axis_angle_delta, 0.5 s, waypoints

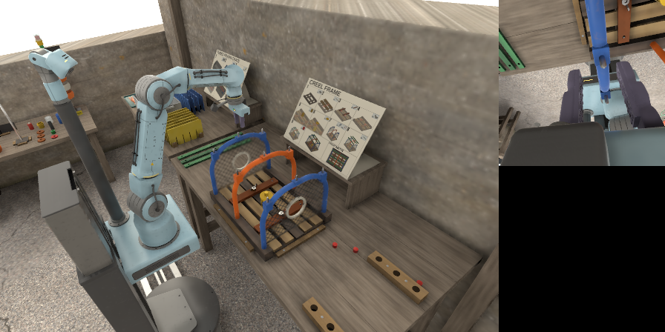R 525 92 347, 1 0 -100, 1 -100 0, 33. Base. Camera -8 -918 950, 39 70 -60, 84 -54 -8

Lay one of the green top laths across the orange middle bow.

position: 2.6 16.9 -8.1; rotation: 0.57 0.81 0.14 0.4
